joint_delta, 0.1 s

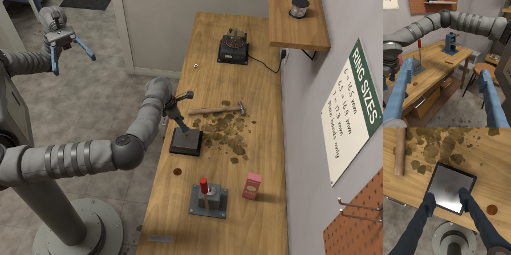R joints 95 23 -105 85 -127 82 45, 663 -95 145, 35 -2 -94, -4 -100 0, 46. L joints 29 40 6 142 -92 88 -43, 327 100 433, 9 -98 -20, -99 -6 -11, 124. Camera 349 -877 1174, 26 57 -78, 91 -41 1

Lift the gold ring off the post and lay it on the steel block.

done
